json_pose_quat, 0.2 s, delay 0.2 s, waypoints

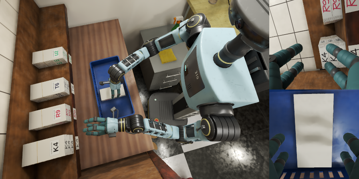R 523 -21 78, 22 7 -97, 26 -96 -1, 97, tips 18 -57 131, 19 57 131, -19 57 131, -19 -56 131. L 584 240 289, 99 9 11, 8 23 -97, 38, tips 19 27 131, 19 -27 131, -19 -27 131, -19 27 131. Base. Camera 374 262 857, 1 -34 -94, -100 -1 0
{"right": {"position": [0.523, -0.021, 0.078], "rotation": [0.019, -0.985, -0.131, -0.115], "gripper": 0.097, "thumb": [0.018, -0.057, 0.131], "index": [0.019, 0.057, 0.131], "middle": [-0.019, 0.057, 0.131], "ring": [-0.019, -0.056, 0.131]}, "left": {"position": [0.584, 0.240, 0.289], "rotation": [0.602, -0.443, 0.501, -0.437], "gripper": 0.038, "thumb": [0.019, 0.027, 0.131], "index": [0.019, -0.027, 0.131], "middle": [-0.019, -0.027, 0.131], "ring": [-0.019, 0.027, 0.131]}, "base": [0.000, 0.000, 0.000]}

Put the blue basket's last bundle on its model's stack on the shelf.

{"right": {"position": [0.527, -0.019, 0.052], "rotation": [0.021, -0.984, -0.131, -0.118], "gripper": 0.096, "thumb": [0.018, -0.056, 0.131], "index": [0.019, 0.056, 0.131], "middle": [-0.019, 0.056, 0.131]}, "left": {"position": [0.579, 0.233, 0.291], "rotation": [0.539, -0.485, 0.480, -0.493], "ring": [-0.019, 0.027, 0.132]}, "base": [0.001, 0.000, 0.000]}
